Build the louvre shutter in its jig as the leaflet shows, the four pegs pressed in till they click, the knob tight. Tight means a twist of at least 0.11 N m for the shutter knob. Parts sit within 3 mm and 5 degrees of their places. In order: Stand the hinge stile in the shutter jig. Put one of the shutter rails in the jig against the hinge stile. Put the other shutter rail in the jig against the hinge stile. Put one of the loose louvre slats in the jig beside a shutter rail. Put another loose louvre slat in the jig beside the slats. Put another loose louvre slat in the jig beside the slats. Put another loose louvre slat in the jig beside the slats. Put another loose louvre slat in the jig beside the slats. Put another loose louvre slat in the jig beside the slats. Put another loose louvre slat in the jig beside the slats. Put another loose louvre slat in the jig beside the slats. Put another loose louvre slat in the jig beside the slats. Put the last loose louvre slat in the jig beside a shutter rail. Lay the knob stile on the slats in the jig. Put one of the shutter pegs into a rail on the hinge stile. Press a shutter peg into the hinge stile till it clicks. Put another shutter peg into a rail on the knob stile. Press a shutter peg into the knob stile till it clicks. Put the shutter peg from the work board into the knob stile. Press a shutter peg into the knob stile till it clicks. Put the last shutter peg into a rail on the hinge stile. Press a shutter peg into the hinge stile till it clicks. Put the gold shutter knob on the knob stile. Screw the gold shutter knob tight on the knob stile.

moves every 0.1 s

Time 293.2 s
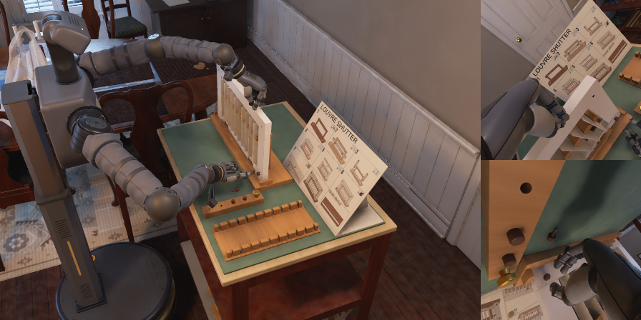C538 R499776574592517535462564567023t515528624i524567626m506566626r490540566l479539560e444717474 L507716597501600500400501500000t509457623i519455624m506456567r490459559l478460554e419682645

R502503500
hold
hold
R497503499t500501500i500499500m500499499
R491503496500501502500t500505499i500497499m500496498r500500498l500500498
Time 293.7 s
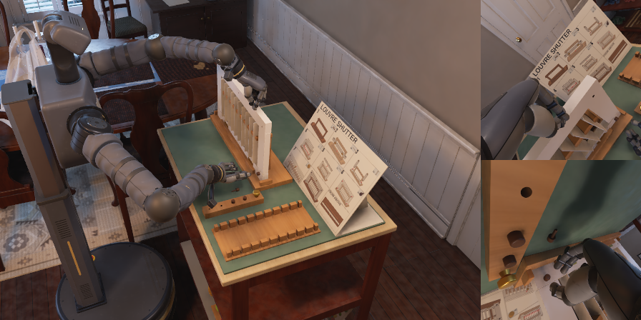C538 R498776574592517535462564567022t515528624i524565625m506565625r490540566l479539560e443717473 L507716597501600500400501500000t509457623i519455624m506456567r490459559l478460554e419682645

R491502496500503508500t500501500i500499500m500499500r499500500l501500500
R495500497500506515500t500499500i500501500m500501500r500500501
R498499497499507518500t500498501m500502501r500500501l500500501
R498500496499507518500
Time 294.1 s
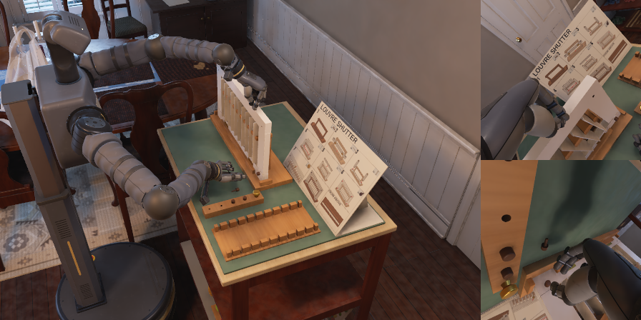C538 R494776572590530530458558570020t515529624i524565625m506565625r490540566l479539560e444712473 L507716597501600500400501500000t509457623i519455624m506456567r490459559l478460554e419682645

R498500495499507518500e506481503
R499500493499507519500
R500500493499507519500
R500501492499507519500
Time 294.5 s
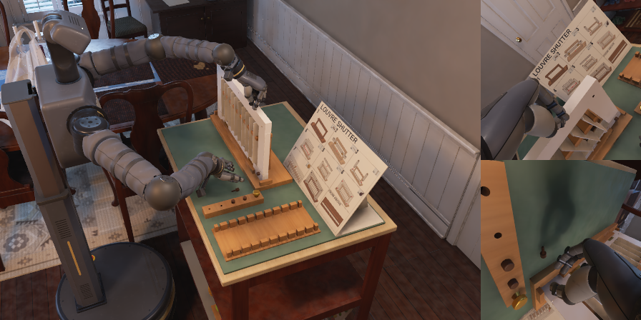C538 R492776568580557519450545574021t515529624i524566625m506565625r490540566l478539560e445705474 L507716597501600500400501500000t509457623i519455624m506456567r490459559l478460554e419682645

R501500492499508519500
R501499492499509518500
R501500492499509518500
R502500492500509518500
